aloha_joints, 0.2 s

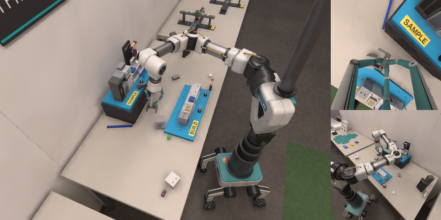R joints 97 43 -78 94 -96 100 -28, 589 -167 147, 14 -4 -99, -23 -97 1, 8, tips 0 -15 198, 5 6 197, -5 6 196. Torso joints 279. Base. Camera 523 585 1084, 0 -60 -80, -100 5 -3
[1.698, 0.755, -1.353, 1.634, -1.672, 1.749, -0.486, 0.04, 0.000, -0.015, 0.198, 0.005, 0.006, 0.197, -0.005, 0.006, 0.196, 0.279, 0.000, 0.000, 0.000]

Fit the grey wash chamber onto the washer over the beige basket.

[1.702, 0.835, -1.315, 1.756, -1.598, 1.754, -0.791, 0.00, 0.000, 0.002, 0.192, -0.006, -0.009, 0.190, 0.006, -0.009, 0.190, 0.279, 0.000, 0.000, 0.000]
